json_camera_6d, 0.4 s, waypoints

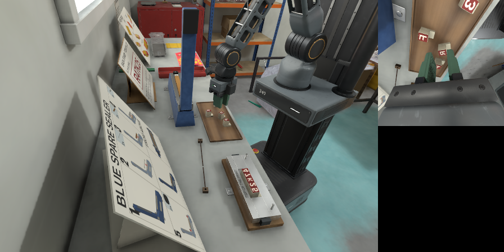R 126 -94 845, -4 80 60, 76 -37 53, 25. Base. Camera 511, 3 -79 -61
{"arm": {"position": [0.126, -0.094, 0.845], "rotation": [-0.647, -0.477, 0.595, 0.762, -0.367, 0.534], "gripper": 0.025}, "base": [0.000, 0.000, 0.000]}

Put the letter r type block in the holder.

{"arm": {"position": [0.123, -0.062, 0.874], "rotation": [-0.656, -0.476, 0.586, 0.754, -0.376, 0.539], "gripper": 0.025}, "base": [0.000, 0.000, 0.000]}
